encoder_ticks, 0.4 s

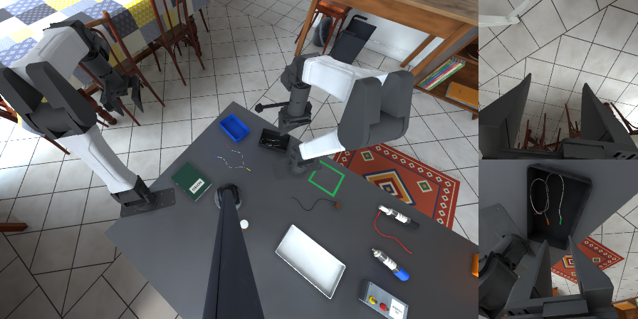R joints 1 -17 131 78 93 98, 203 -263 69, -22 -6 -97, 97 -12 -21, 30. L joints 0 27 73 82 87 -3, 399 297 116, -3 -5 -100, 5 100 -5, 75. Camera -104 -14 621, 38 -9 -92, -24 -97 0
2060,1857,3541,2938,3107,3166,30,2044,2353,2876,2984,3043,2011,75

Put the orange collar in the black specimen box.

1999,1826,3451,2962,3073,3088,30,2044,2353,2876,2984,3043,2011,75
